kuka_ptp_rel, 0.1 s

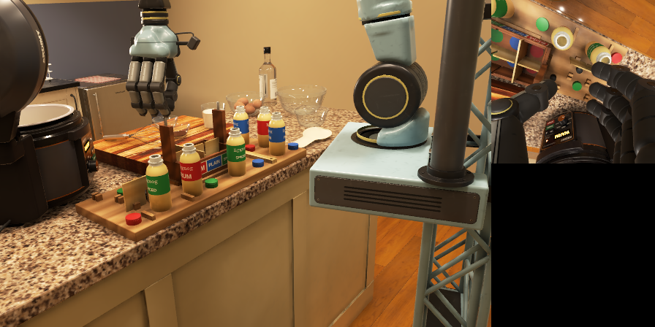R joints 4 8 20 118 1 53 -79, 553 145 256, 0 6 -100, -7 100 6, 44, tips 0 -34 176, 30 33 178, 0 33 178, -30 32 178. Torso joints 551. Camera -44 982 470, 40 -85 -34, -91 -41 -5

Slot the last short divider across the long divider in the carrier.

PTP_REL {A1 -1.42, A2 0.99, A3 0.97, A4 0.30, A5 -0.82, A6 -0.95, A7 0.35}
GRIP(44.3)
